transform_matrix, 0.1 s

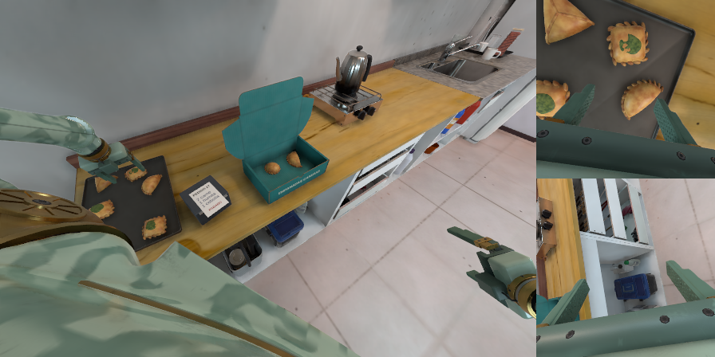R 453 -318 107, 71 20 -67, -38 -70 -61, 110. L 244 665 85, 18 14 -97, 86 -51 8, 84. Base. Head 28 50. Camera 108 36 552, 57 30 -77, 47 -88 0
right matrix: 0.588 -0.384 0.712 0.453 -0.691 -0.696 0.195 -0.318 0.420 -0.607 -0.675 0.107; gripper: 0.110
left matrix: 0.483 0.858 0.177 0.244 0.851 -0.507 0.137 0.665 0.207 0.084 -0.975 0.085; gripper: 0.084
base: 0.000 0.000 0.000
head: 0.489 0.872

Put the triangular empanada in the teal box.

right matrix: 0.588 -0.384 0.712 0.453 -0.691 -0.696 0.195 -0.318 0.420 -0.606 -0.675 0.107
left matrix: 0.459 0.880 0.126 0.217 0.871 -0.473 0.130 0.712 0.174 0.050 -0.984 0.079
